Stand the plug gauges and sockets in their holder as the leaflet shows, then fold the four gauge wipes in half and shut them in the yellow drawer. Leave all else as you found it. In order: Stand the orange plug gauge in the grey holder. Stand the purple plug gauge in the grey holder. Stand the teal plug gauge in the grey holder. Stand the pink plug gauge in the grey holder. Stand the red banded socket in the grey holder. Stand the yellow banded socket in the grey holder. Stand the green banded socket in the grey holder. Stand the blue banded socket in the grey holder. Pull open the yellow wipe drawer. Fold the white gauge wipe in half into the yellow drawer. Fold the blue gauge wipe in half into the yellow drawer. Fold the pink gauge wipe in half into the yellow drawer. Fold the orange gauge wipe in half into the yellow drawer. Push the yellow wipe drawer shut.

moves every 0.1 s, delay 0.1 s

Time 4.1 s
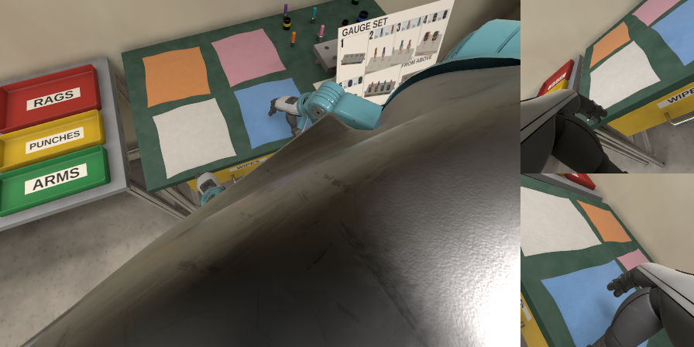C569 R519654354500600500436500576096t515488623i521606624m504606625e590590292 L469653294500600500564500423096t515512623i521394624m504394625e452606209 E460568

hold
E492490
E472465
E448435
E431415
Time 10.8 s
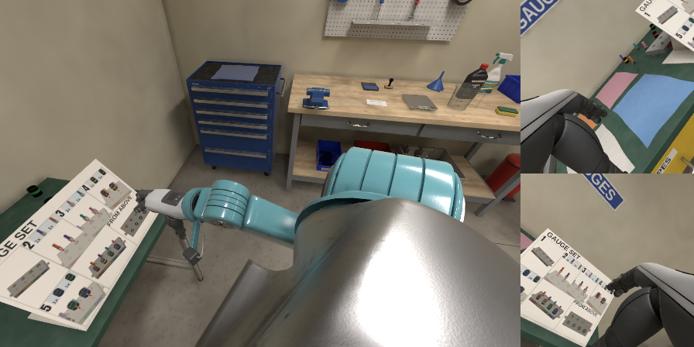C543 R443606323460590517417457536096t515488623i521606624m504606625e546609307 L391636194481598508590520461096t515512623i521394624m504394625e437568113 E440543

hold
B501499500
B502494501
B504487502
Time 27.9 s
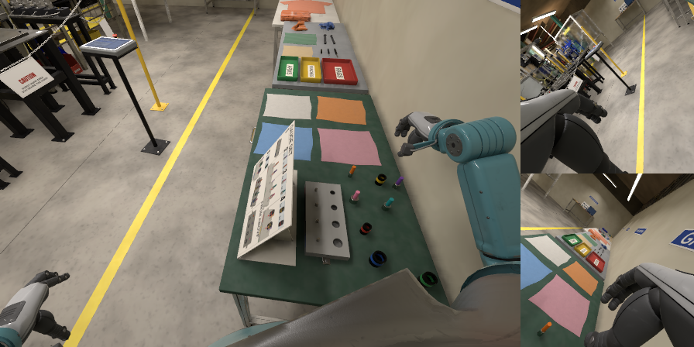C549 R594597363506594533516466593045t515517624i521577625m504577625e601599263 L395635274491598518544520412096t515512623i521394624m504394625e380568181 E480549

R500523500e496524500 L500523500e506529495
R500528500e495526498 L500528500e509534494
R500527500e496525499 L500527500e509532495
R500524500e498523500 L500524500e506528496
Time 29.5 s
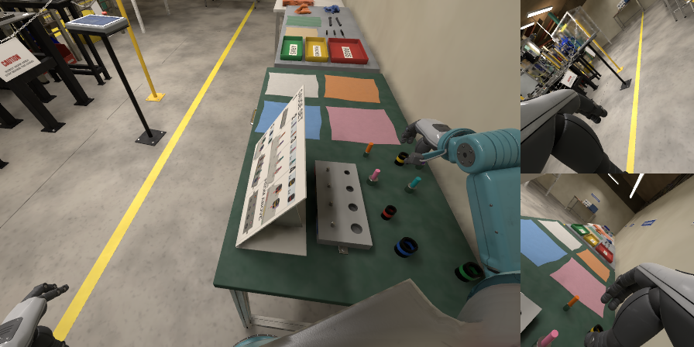C549 R596598356506594533516466593045t515517624i521577625m504577625e600601257 L398636267491598518544520412096t515512623i521394624m504394625e393578168 E480549

R500521500e498523501 L500521500e512530496
R500518500e499522503 L500518500e511528496
R500513500e500518504 L500513500e510524496
R500507500e500511503 L500507500e512518496
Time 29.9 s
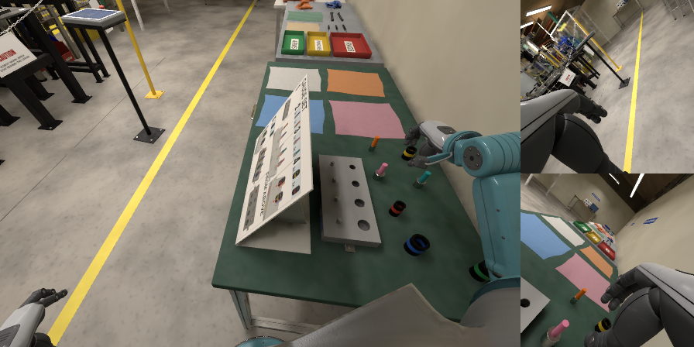C549 R597597354505594533516466593045t515517624i521577625m504577625e600601255 L398634265491598518544520412096t515512623i521394624m504394625e398580164 E480549

Le510511497
hold
hold
hold
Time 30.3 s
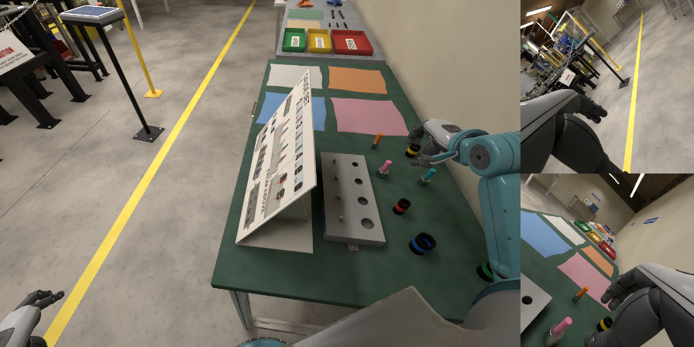C549 R597596353506594534515466593045t515517624i521577625m504577625e600599255 L399633264491598518544520412096t515512623i521394624m504394625e401580162 E480549

R502504515497501501500t500502500
R503506530494501501500t500506500i500497500m500499500
R504507539493501501500t500502500i500498500m500498500
R504507539493501501500t500504500i500498500
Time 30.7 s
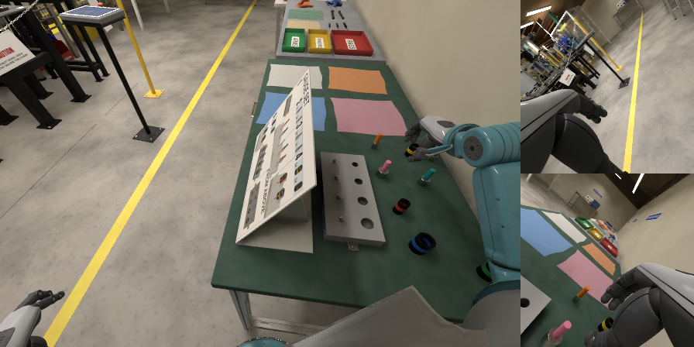C549 R598598361505596528517472594041t516520624i521575625m504576625e602596266 L399633264491598518544520412096t515512623i521394624m504394625e401580162 E480549

R504507538494502501500t500499500
R503507538494502501500m500499500
R503508538494501502500
R504508538494501502500
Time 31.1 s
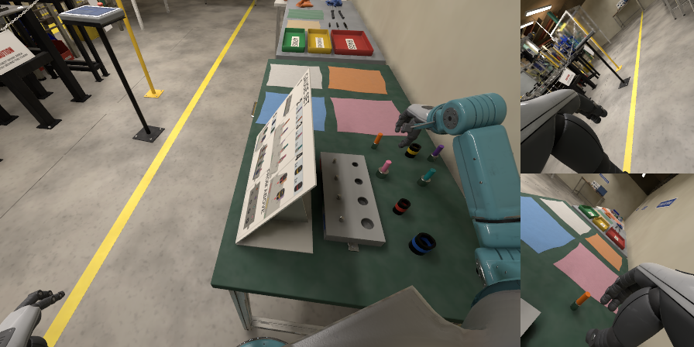C549 R600601377504598518519481596039t515520624i521574625m504575625e602590282 L399633264491598518544520412096t515512623i521394624m504394625e401580162 E480549

R503512535494501501500
R502517532495501501500
R502520530495501501500
R502520528496501501500
